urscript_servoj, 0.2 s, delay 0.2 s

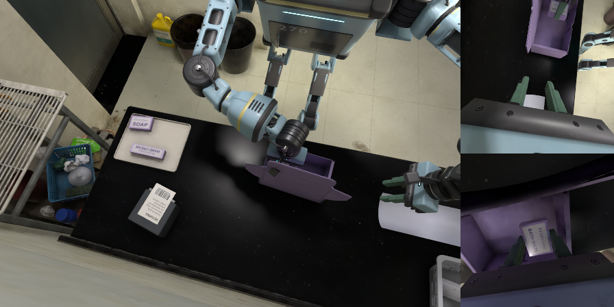R joints 106 7 -90 81 77 -86 77, 505 24 68, 1 0 -100, -5 -100 0, 49. L joints 114 56 -81 84 110 -85 -66, 558 305 200, -3 -42 -91, -100 7 0, 35. Torso joints 388. Base. Camera 845 -9 941, -35 -16 -92, -28 96 -5
servoj([1.8418, 0.1240, -1.5675, 1.4197, 1.3467, -1.5092, 1.3483]) # right
rq_move(141) # right
servoj([1.9858, 0.9745, -1.4057, 1.4714, 1.9118, -1.4798, -1.1458]) # left
rq_move(175) # left
set_torso([0.388])
set_base([0.000, 0.000, 0.0000])

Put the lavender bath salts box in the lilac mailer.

servoj([1.7934, 0.1083, -1.6206, 1.3718, 1.3102, -1.4358, 1.3343]) # right
rq_move(116) # right
set_base([0.000, 0.000, 0.0003])
